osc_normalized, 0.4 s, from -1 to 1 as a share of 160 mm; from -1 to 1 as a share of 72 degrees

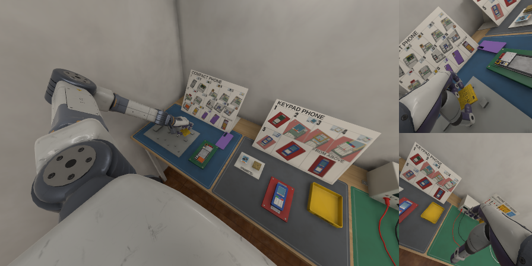R 405 -425 1266, 0 0 -100, 100 0 0, 96, tips 15 -12 123, 21 106 124, 4 106 125, -13 107 122, -28 104 102. L 478 453 904, 10 -4 -99, -95 28 -11, 25, tips 16 -19 107, 16 -75 108, 7 -43 65, -9 -41 57, -21 -40 52. Head 39 50. Camera 110 48 1539, 50 40 -77, 62 -78 0

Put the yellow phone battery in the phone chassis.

[0.001, 0.001, 0.000, 0.000, 0.000, 0.000, -1.00, 0.000, 0.000, 0.000, 0.000, 0.000, 0.000, 0.000, 0.000, 0.000, 0.000, 0.000, 0.000, 0.000, 0.000, 0.000, -0.068, -0.345, 0.005, 0.014, 0.020, -0.316, 0.78, 0.000, 0.000, 0.000, 0.000, 0.000, 0.000, 0.000, -0.006, -0.007, -0.002, -0.007, -0.004, -0.002, -0.006, -0.005, 0.000, 0.000]
